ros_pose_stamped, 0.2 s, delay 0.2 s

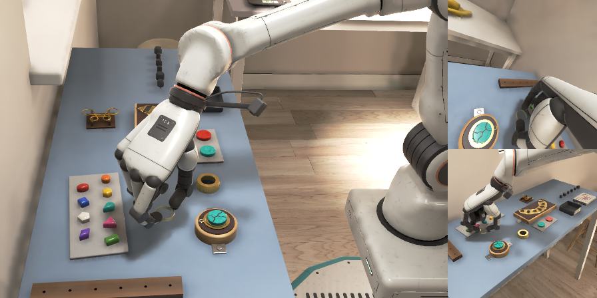R 611 163 45, -1 0 -100, 64 77 -1, 14, tips 24 41 155, 25 89 156, 9 64 89, -15 61 79, -31 59 72. Base. Camera 596 865 684, -9 -81 -57, -100 6 8
pose: {position: {x: 0.6107, y: 0.1626, z: 0.0446}, orientation: {x: -0.340, y: -0.940, z: 0.003, w: 0.003}}
gripper: {position: 0.0144}
thumb: {thumb_x: 0.0242, thumb_y: 0.0407, thumb_z: 0.1547}
index: {index_x: 0.0249, index_y: 0.0889, index_z: 0.1565}
middle: {middle_x: 0.0092, middle_y: 0.0640, middle_z: 0.0889}
ring: {ring_x: -0.0146, ring_y: 0.0610, ring_z: 0.0793}
little: {little_x: -0.0312, little_y: 0.0594, little_z: 0.0719}
base: {forward: 0.0000, left: 0.0000, turn_left: 0.000}

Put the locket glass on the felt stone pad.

pose: {position: {x: 0.6190, y: 0.1631, z: 0.0076}, orientation: {x: -0.342, y: -0.940, z: -0.001, w: -0.004}}
gripper: {position: 0.0000}
thumb: {thumb_x: 0.0248, thumb_y: 0.0465, thumb_z: 0.1525}
index: {index_x: 0.0258, index_y: 0.0834, index_z: 0.1539}
middle: {middle_x: 0.0092, middle_y: 0.0640, middle_z: 0.0888}
ring: {ring_x: -0.0146, ring_y: 0.0608, ring_z: 0.0793}
little: {little_x: -0.0304, little_y: 0.0590, little_z: 0.0723}
base: {forward: 0.0000, left: -0.0001, turn_left: 0.000}
